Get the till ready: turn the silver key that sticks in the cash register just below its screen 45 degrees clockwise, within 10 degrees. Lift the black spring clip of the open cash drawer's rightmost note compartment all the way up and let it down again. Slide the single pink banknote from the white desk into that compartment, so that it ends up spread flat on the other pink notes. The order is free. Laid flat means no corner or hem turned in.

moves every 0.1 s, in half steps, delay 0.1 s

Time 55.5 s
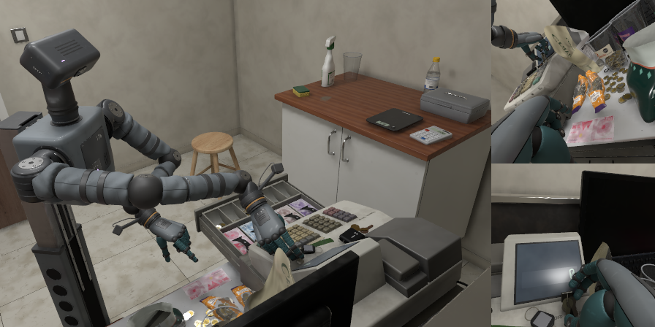C530 R526675442560579489505482402033t507523623i521578625m504564626r490541566l478539560e439627440 L444714478533593482418537544072t515512623i515395624m506457575r490460566l479461559e426674562

R497500514m499495499
R497500516m500491498
R498500518m501488496
R497500520m502486495
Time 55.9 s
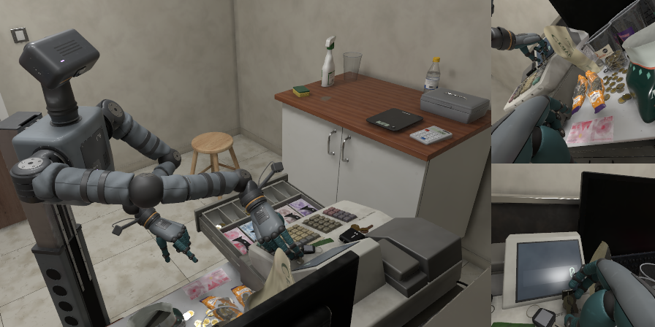C530 R526675443560579488505482402034t507524623i521578625m503567627r490541566l478539560e439627442 L444714477533593482418537544072t515512623i515395624m506457575r490460566l479461559e427674562

R498500524
R500500528
R498502530
R500504530
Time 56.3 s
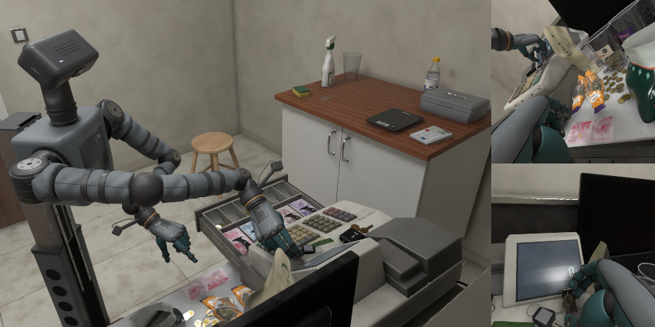C530 R525674444560579487504481402034t507524623i521579625m504566627r490541566l478539560e439627443 L444714477533593483418537544072t515512623i515395624m506457575r490460566l479461559e427674562

R503504526i500497500
R503504526i500495499
Ri500492499
Ri500489498
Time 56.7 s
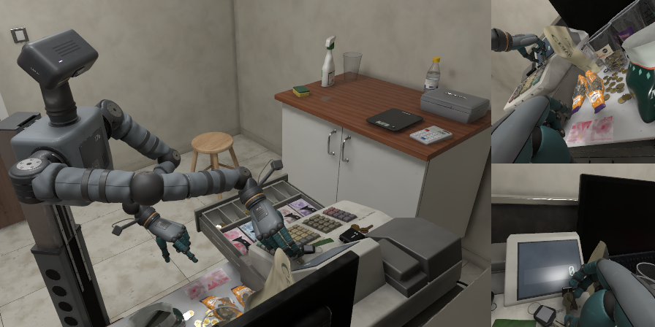C530 R525674445559579486503481402036t507523623i521580625m504568627r490541566l478539560e439627445 L444714477533593483418537544072t515512623i515395624m506457575r490460566l479461559e427673562

Ri500488498
Ri499486498
Ri499487499
Ri498488499
hold
Ri498488499
Ri499487498
Ri499486498
Ri500486498
R501504527504494501500i501487498
hold
Ri500488498
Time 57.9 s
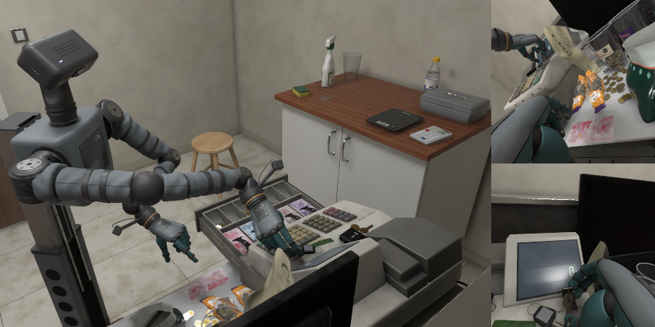C530 R526674445559580486503481402034t507523623i522578626m504567627r490541566l478539560e440627445 L444714477533593483418537544072t515512623i515395624m506457575r490460566l479461559e427673563

hold
Ri499489498
Ri498490498
hold
Ri497490498
Ri498489498
Ri499488498
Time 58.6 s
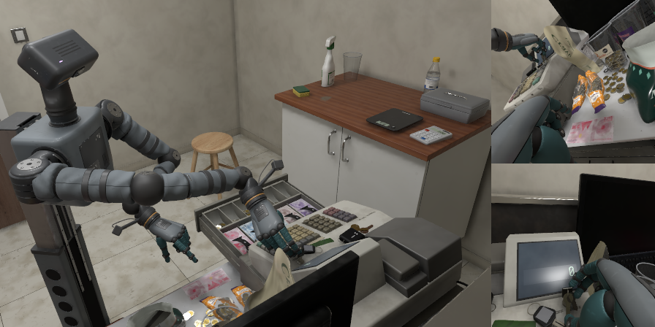C530 R526674445559580486503481402035t507523623i520579625m504567627r490541566l478539560e440627445 L444714477533593483418537544072t515512623i515395624m506457575r490460566l479461559e427673563

Ri500487498m501486495
Ri501487498
Ri502488499
Ri504488499
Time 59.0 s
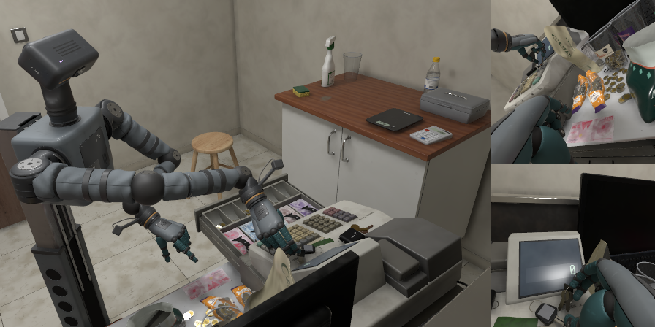C530 R526675446559580487503482402032t507523623i519577625m504563626r490541566l478539560e440627445 L444714478533593482418537544072t515512623i515395624m506457575r490460566l479461559e426673563

Ri504489500
R501502521i504490500
Ri502491500
Ri500491500
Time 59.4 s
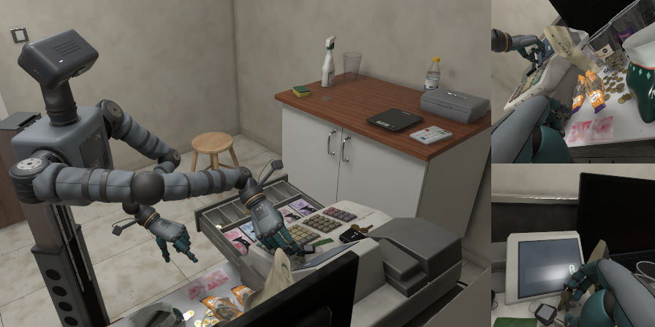C530 R525675445559580487503482402031t507523623i523577626m504562626r490541566l478539560e440627445 L444714477533593483418537544072t515512623i515395624m506457575r490460566l479461559e426673562

Ri497491499
Ri495490498
Ri495491498
Ri495492498
R503502525i498492498
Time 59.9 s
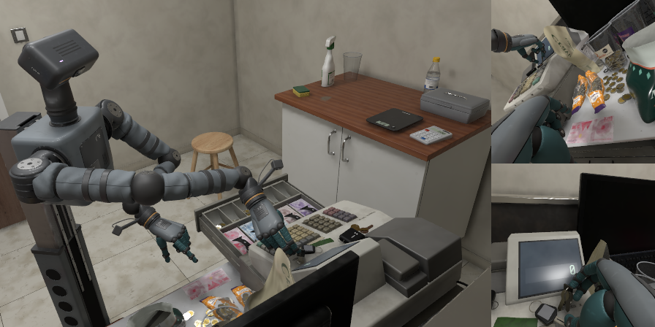C530 R526675446559579487503482402031t507524623i519577625m504562626r490541566l478539560e440627445 L444714477533593482418537544072t515512623i515395624m506457575r490460566l479461559e427673562

R505502526i501493498e498514513
R505502526i505493499
R506502528
R507502530i505492500
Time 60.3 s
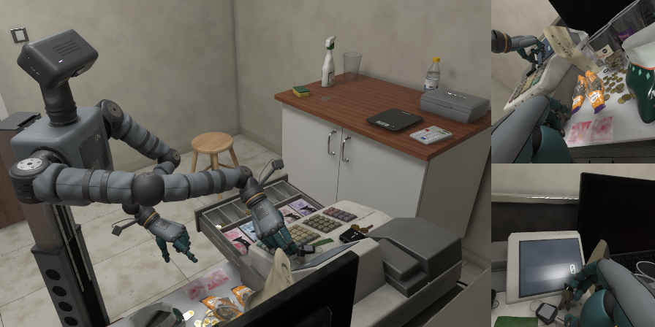C530 R526675446559580487503482402032t507524623i519578625m504563626r490541566l478539560e439629446 L444714477533593482418537544072t515512623i515395624m506457575r490460566l479461559e427673562

Ri504491501
R509502531i504492501
R511502534i504491501
R512502534i502488500m501488495
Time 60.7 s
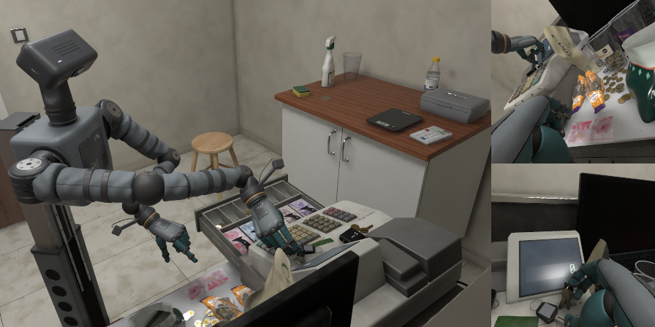C530 R526675447559580486502481402035t507524623i523582626m503565627r490541566l478539560e439629448 L444714477533593483418537544072t515512623i515395624m506457575r490460566l479461559e427673562

R512502532i499485499
Ri497485498
hold
hold
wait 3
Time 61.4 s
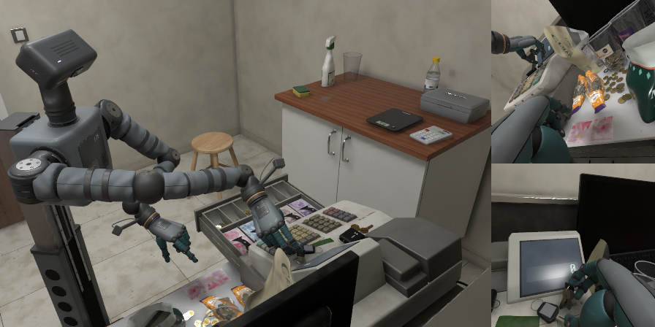C530 R526675447558580485501481402036t507523623i523582626m502566627r490541566l478539560e440630450 L444714477533593483418537544072t515512623i515395624m506457575r490460566l479461559e427673563

hold
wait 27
R507502525
R503500520504492499500
R500498513502496499500
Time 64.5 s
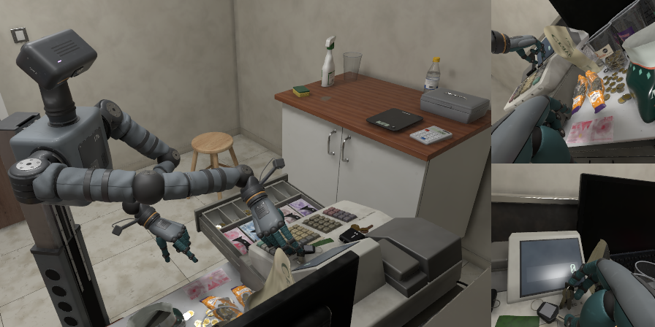C530 R526675447558580486502481402035t507523623i523582626m502565627r490541566l478539560e440629449 L444714477533593483418537544072t515512623i515395624m506457575r490460566l479461559e427673563

R495496504e500504477
R492490501502498499500
R487480500502500499500m501491496 L496498501
R484462504499500498500m501492496 L494498500
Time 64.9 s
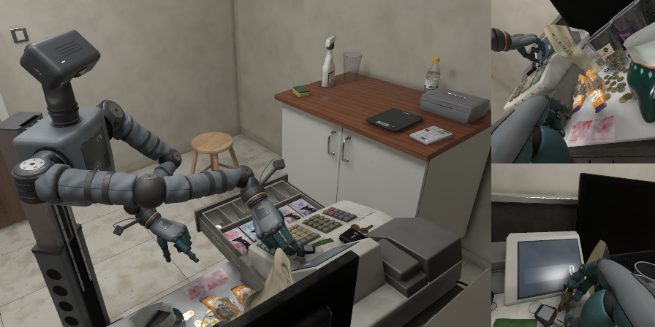C530 R526674445558580486501481402031t507523623i523577626m503562626r490541566l478539560e440629445 L445714478533593483418537544072t515512623i515395624m506457575r490460566l479461559e427674563

R482446509m501491495
R483452506499496503500i500496500
R486462507498488505500i500498500 L500500500
R485478512496478508500
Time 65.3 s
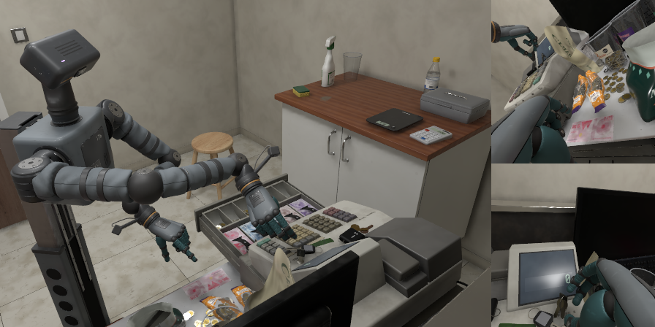C530 R523665447558580486504481402022t507523623i522567625m504553622r490541566l478539560e439624441 L444714478533593482418537544072t515512623i515395624m506457575r490460566l479461559e426674562

R481490513493470511500
R480494514493466511500
R478496516493466511500
R477496519491466512500
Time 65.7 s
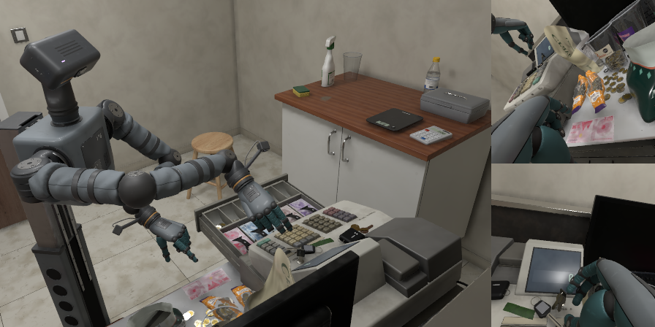C530 R519663450554584496527478406021t507523623i522566625m504553622r490541566l478539560e437620432 L444714478533593482418537544072t515512623i515395624m506457575r490460566l479461559e426674562

R479496518491466512500
R480496514494466513500
R480496514494466513500
R478496516493466511500
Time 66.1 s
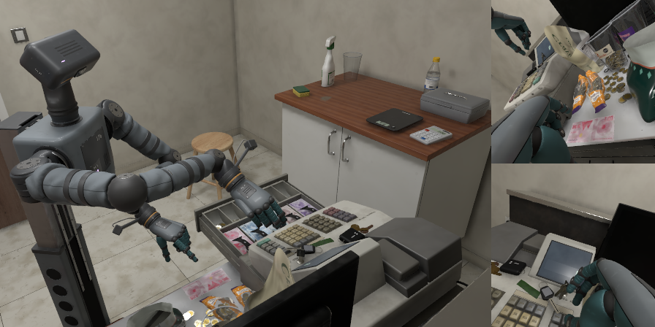C530 R514662454545589504553476418021t507523623i522566625m504553622r490541566l478539560e434617425 L444714478533593482418537544072t515512623i515395624m506457575r490460566l479461559e426674562

R478496516493466511500
R480498516491466512500
R481500518491466512500
R480508522493466509500
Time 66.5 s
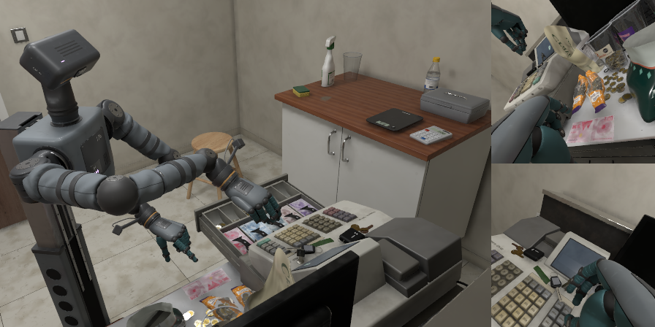C530 R510662458536593509574478436021t507523623i522566625m504553622r490541566l478539560e431614419 L444714478533593482418537544072t515512623i515395624m506457575r490460566l479461559e426674562

R478520527493466509500
R479528531492466507500
R480530533492466507500
R480530533492466507500
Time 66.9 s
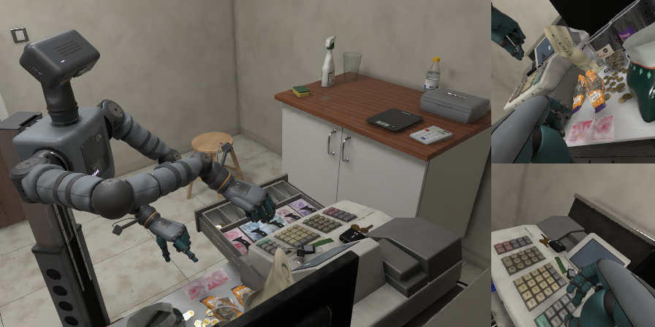C530 R506667465527596511589480459021t507523623i522566625m504553622r490541566l478539560e430615416 L444714478533593482418537544072t515512623i515395624m506457575r490460566l479461559e426674562

R480530533491466505500
R480532533491464505500
R480532533492464507500
R480530533492466507500
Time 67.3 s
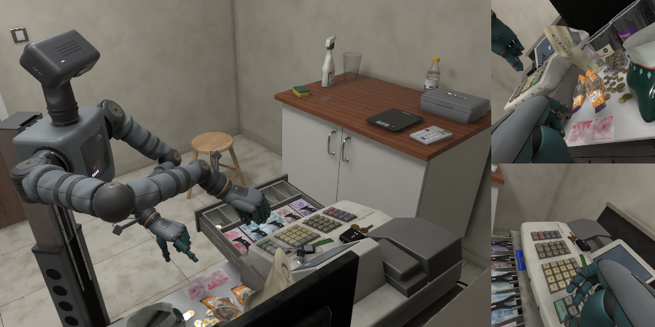C530 R502674472519598511597483485021t507523623i522566625m504553622r490541566l478539560e430617416 L444714478533593482418537544072t515512623i515395624m506457575r490460566l479461559e426674562

R480530533491466505500
R480530533491466505500
R480530533492466507500
R480530533492464507500
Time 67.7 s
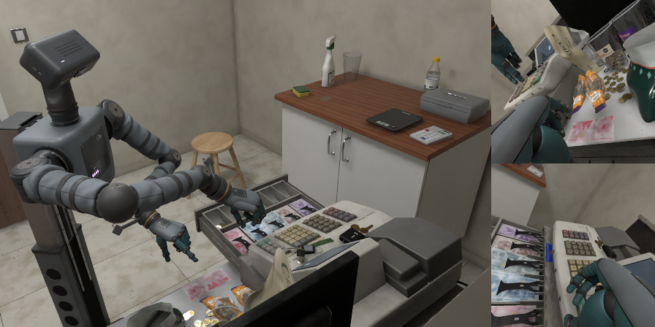C530 R499680478512599509599487509021t507523623i522566625m504553622r490541566l478539560e431618417 L444714478533593482418537544072t515512623i515395624m506457575r490460566l479461559e426674562

R480532533491464505500
R481532535491466505500
R480530533492468507500
R482526528493470505500
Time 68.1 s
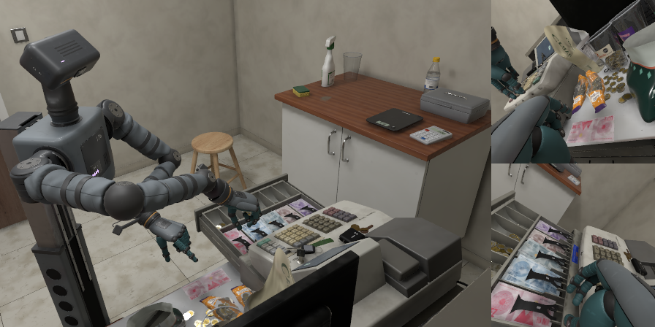C530 R495687485505600505593494535021t507523623i522566625m504553622r490541566l478539560e433620421 L444714478533593482418537544072t515512623i515395624m506457575r490460566l479461559e426674562

R485520523495476504500
R487516517495482504500
R491510512496488501500
R494504507498494501500
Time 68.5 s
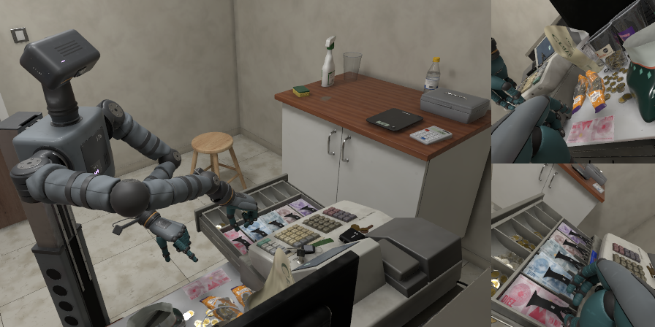C530 R492692491500600500584500554021t507523623i522566625m504553622r490541566l478539560e435621425 L444714478533593482418537544072t515512623i515395624m506457575r490460566l479461559e426674562

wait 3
R497500499
hold
R499502498
hold
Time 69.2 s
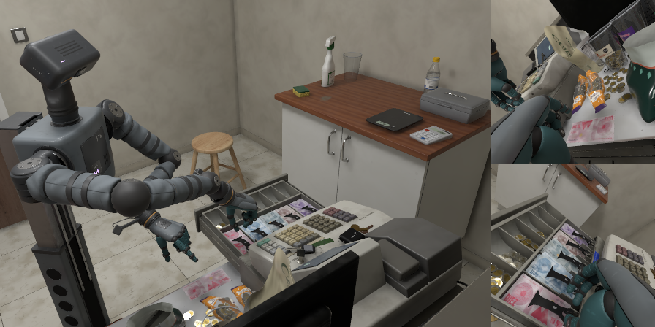C530 R491693491500600500584500555021t507523623i522566625m504553622r490541566l478539560e435621426 L444714478533593482418537544072t515512623i515395624m506457575r490460566l479461559e426674562

hold
R496498501
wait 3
Rt501496501i499506501m500497498
Rt503486503i498519503m501490486
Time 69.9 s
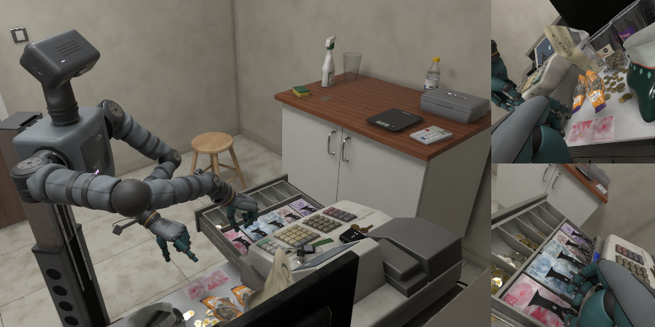C530 R492693491500600500584500555021t507523623i522566625m504553621r490541566l478539560e435621426 L444714478533593482418537544072t515512623i515395624m506457575r490460566l479461559e426674562

Rt506475502i496528502m501487468
Rt507471500i495532498m502492462
Rt505477497i495522496m501499470
hold
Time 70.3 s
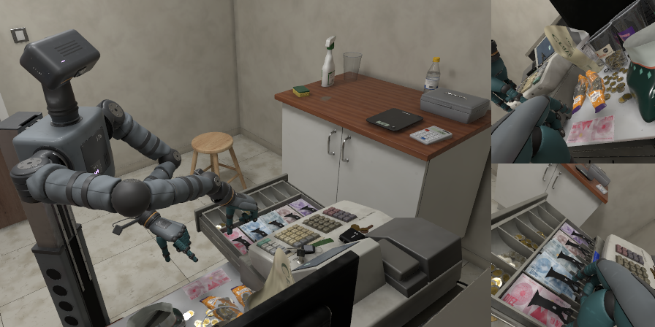C530 R492693491500600500584500555059t513496625i517599626m506540585r490541566l478539560e435621426 L444714478533593482418537544072t515512623i515395624m506457575r490460566l479461559e426674562

hold
Rm500502497
hold
hold
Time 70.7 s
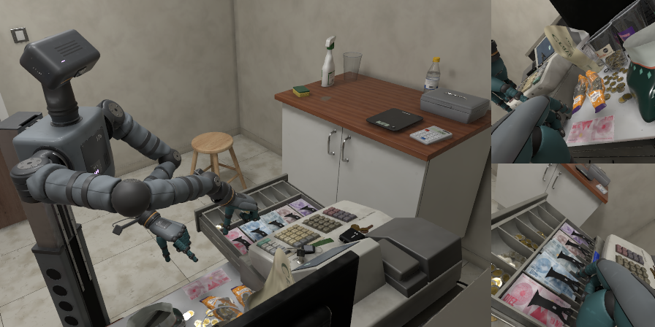C530 R492693491500600500584500555071t515488623i515605624m506543575r490541566l478539560e435621426 L444714478533593482418537544072t515512623i515395624m506457575r490460566l479461559e426674562

hold
hold
hold
hold
hold
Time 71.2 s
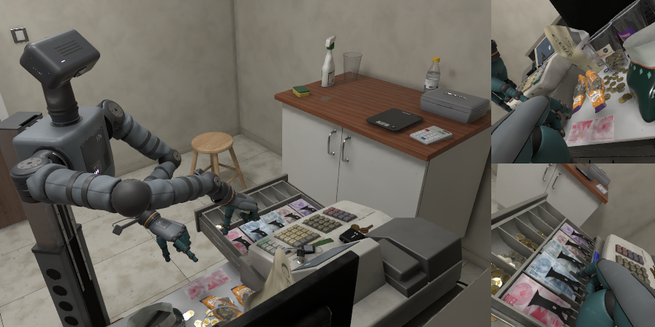C530 R492693491500600500584500555071t515488623i515605624m506543575r490541566l478539560e435621426 L444714478533593482418537544072t515512623i515395624m506457575r490460566l479461559e426674562

hold
hold
hold
hold
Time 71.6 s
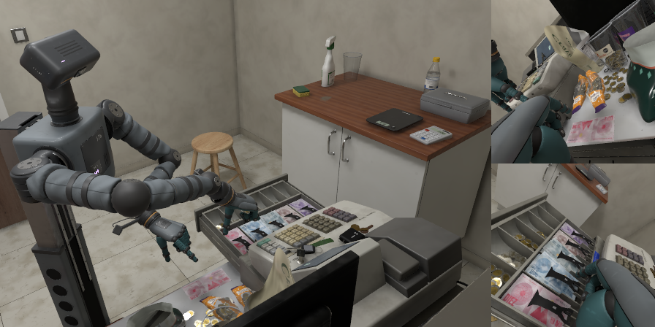C530 R492693491500600500584500555071t515488623i515605624m506543575r490541566l478539560e435621426 L444714478533593482418537544072t515512623i515395624m506457575r490460566l479461559e426674562

hold
hold
hold
hold
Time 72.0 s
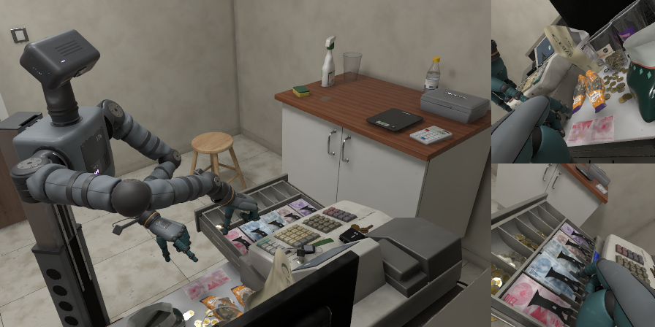C530 R492693491500600500584500555071t515488623i515605624m506543575r490541566l478539560e435621426 L444714478533593482418537544072t515512623i515395624m506457575r490460566l479461559e426674562

hold
hold
hold
hold
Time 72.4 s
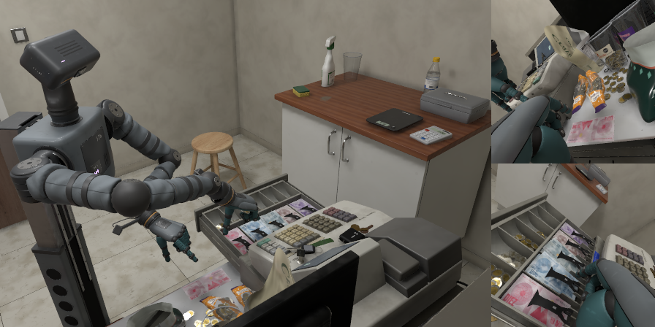C530 R492693491500600500584500555071t515488623i515605624m506543575r490541566l478539560e435621426 L444714478533593482418537544072t515512623i515395624m506457575r490460566l479461559e426674562

hold
hold
hold
hold
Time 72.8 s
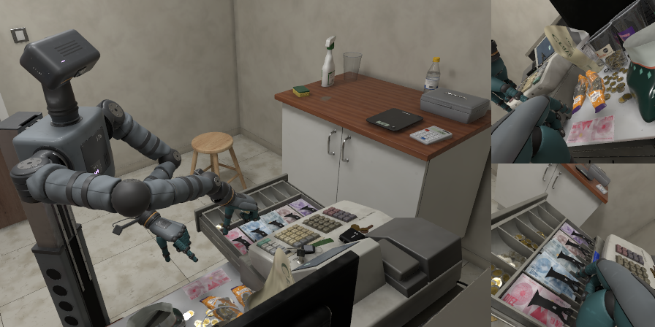C530 R492693491500600500584500555071t515488623i515605624m506543575r490541566l478539560e435621426 L444714478533593482418537544072t515512623i515395624m506457575r490460566l479461559e426674562

hold
hold
hold
hold
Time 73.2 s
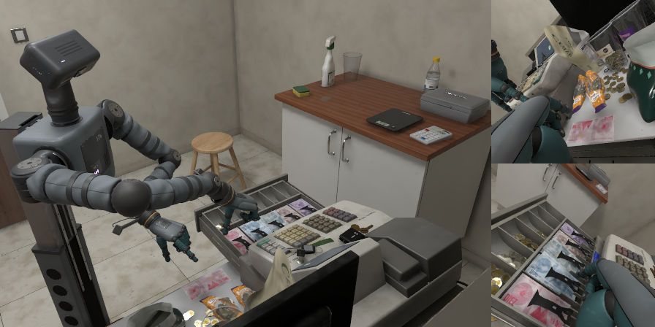C530 R492693491500600500584500555071t515488623i515605624m506543575r490541566l478539560e435621426 L444714478533593482418537544072t515512623i515395624m506457575r490460566l479461559e426674562

hold
hold
hold
hold
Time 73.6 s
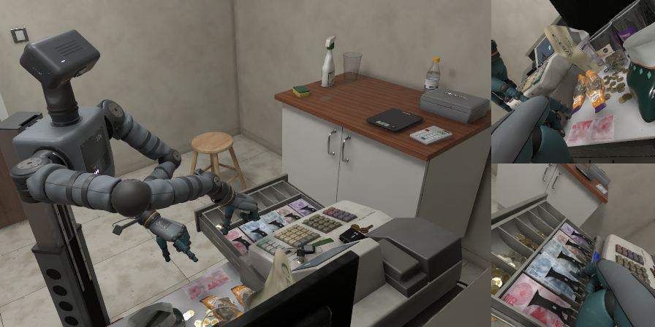C530 R492693491500600500584500555071t515488623i515605624m506543575r490541566l478539560e435621426 L444714478533593482418537544072t515512623i515395624m506457575r490460566l479461559e426674562

hold
hold
hold
hold
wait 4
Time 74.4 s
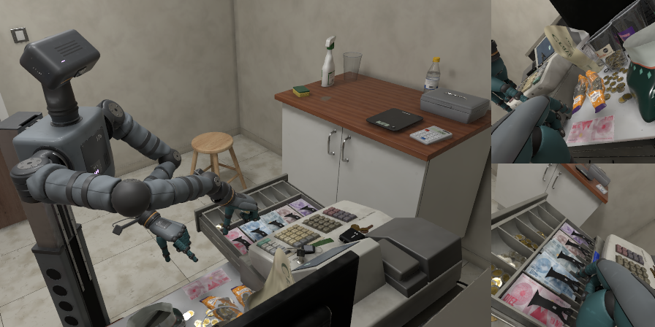C530 R492693491500600500584500555071t515488623i515605624m506543575r490541566l478539560e435621426 L444714478533593482418537544072t515512623i515395624m506457575r490460566l479461559e426674562

hold
hold
hold
hold
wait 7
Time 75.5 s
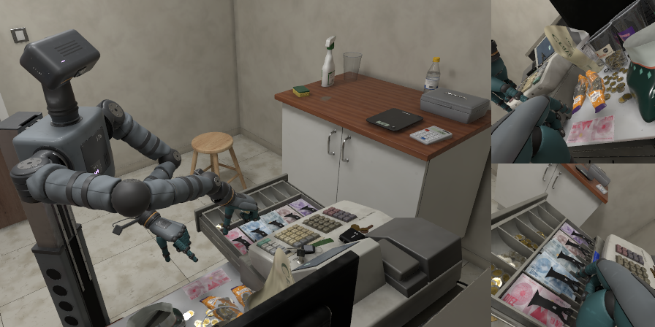C530 R492693491500600500584500555071t515488623i515605624m506543575r490541566l478539560e435621426 L444714478533593482418537544072t515512623i515395624m506457575r490460566l479461559e426674562

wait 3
Rt500503501i500499500
R497502499t500511501i500494501
R498504501t500516501i500489501
R498506501t500514501i500490500
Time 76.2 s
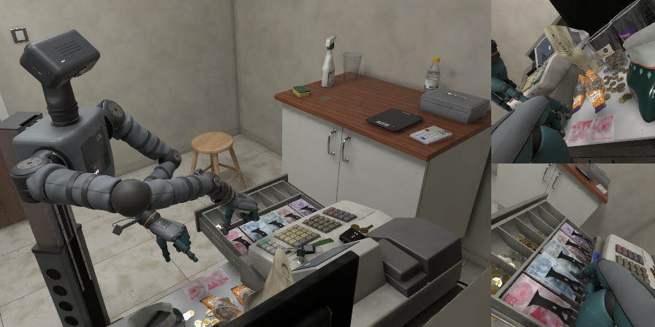C530 R492693491500600500584500555069t515489623i515602625m506543575r490541566l478539560e435621426 L444714478533593482418537544072t515512623i515395624m506457575r490460566l479461559e426674562

R496506501t500512500
R496508501t500513500i500493499
R496508501t500512500i500489500
R498508501t500511500i500488500
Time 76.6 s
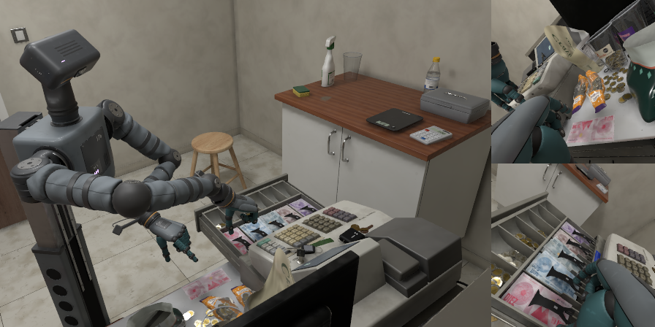C530 R492695491500600500584500555043t515509624i515589625m506543575r490541566l478539560e435622426 L444714478533593482418537544072t515512623i515395624m506457575r490460566l479461559e426674562

R498508501t500510500i500488500
R498508501t500509500i500488500
R498508501t500504500i500492500
R498508501t501507498i501490498m500500499r500500499l501500499
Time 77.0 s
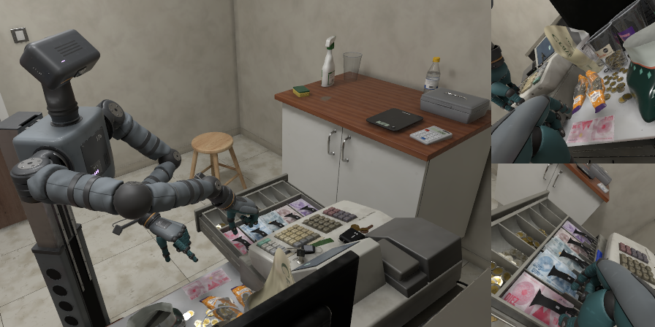C530 R492697492500600500584500555022t515522625i515574626m506543575r490541566l478539560e436623427 L444714478533593482418537544072t515512623i515395624m506457575r490460566l479461559e426674562

R498508501t501500500i500498500m500500499r500499500
R498508501t500502499i500496499
R496508501t501513497i502486497m500500498r500500498l500501498
R496508501t500500501i500499500m500500501r500501500l500500501
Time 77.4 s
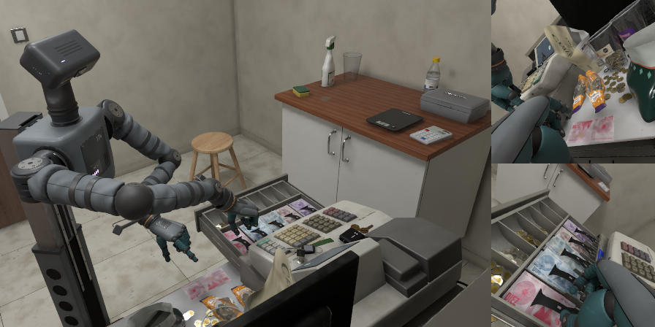C530 R492699492500600500584500555015t515525624i515568625m506543574r490540566l479539559e436625428 L444714478533593482418537544072t515512623i515395624m506457575r490460566l479461559e426674562

R498508501t500504499i500496499m500500501l500501500
R498508501t499494502i498508502l500500501
R498508501r500500501
R498508501
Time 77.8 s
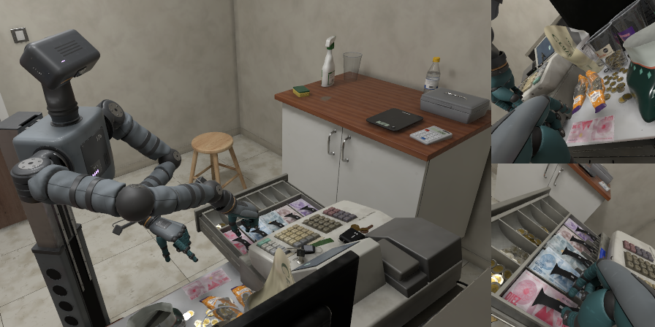C530 R492701492500600500584500555008t515530623i516562624m506543574r490541566l479539559e436626428 L444714478533593482418537544072t515512623i515395624m506457575r490460566l479461559e426674562

R498508501
R496508501
R496508501
R497510499
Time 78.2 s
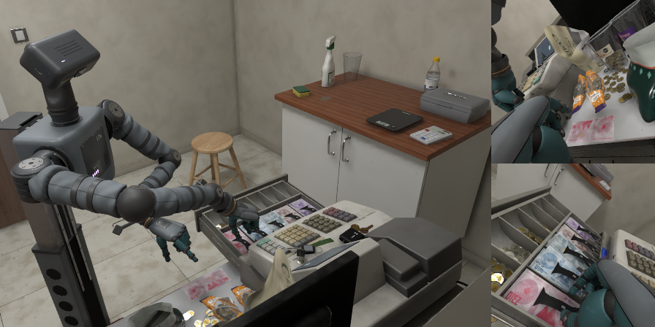C530 R492703492500600500584500555013t515527624i515567625m506543574r490541566l479539559e436627429 L444714478533593482418537544072t515512623i515395624m506457575r490460566l479461559e426674562

R497510499
R498512501
R498514501
R496516501
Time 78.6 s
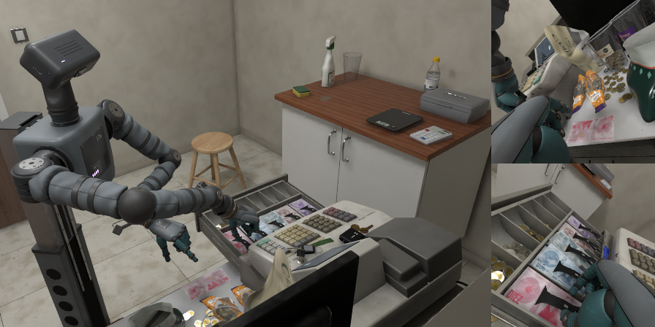C530 R492705492500600500584500555013t515527624i515567625m506543574r490541566l479539559e436629429 L444714478533593482418537544072t515512623i515395624m506457575r490460566l479461559e426674562

R496518501
R497518499
R497514499
R497510499
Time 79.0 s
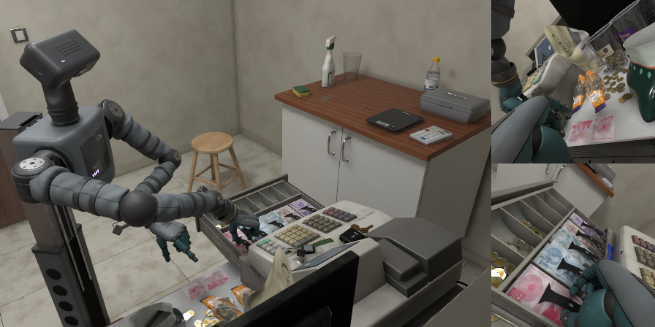C530 R492709492500600500584500555013t515527624i515567625m506543574r490541566l479539559e436632430 L444714478533593482418537544072t515512623i515395624m506457575r490460566l479461559e426674562

R498506501
hold
R496500501
R496500499
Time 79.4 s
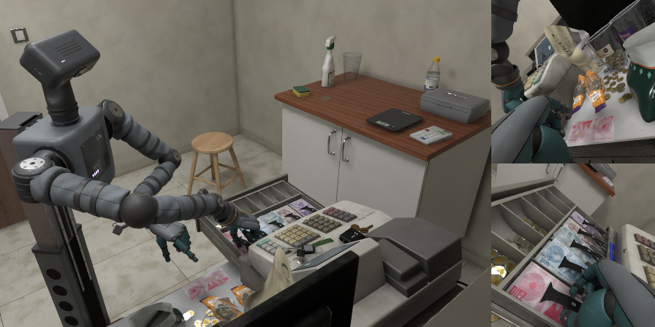C530 R493711492500600500584500555013t515527624i515567625m506543574r490541566l479539559e436633431 L444714478533593482418537544072t515512623i515395624m506457575r490460566l479461559e426674562

hold
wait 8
Rt500503500i500499500
Rt500506500i500495500
Rt500506500
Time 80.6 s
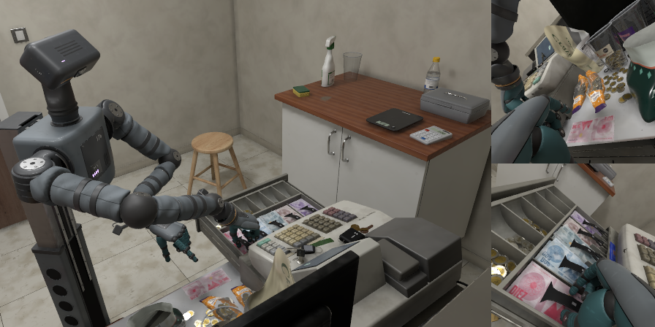C530 R492711492500600500584500555013t515527624i515567625m506543574r490541566l479539559e436633431 L444714478533593482418537544072t515512623i515395624m506457575r490460566l479461559e426674562

Rt500505500i500495500
Rt500500499i500495500
Rt500499500i500495500
Rt500502500
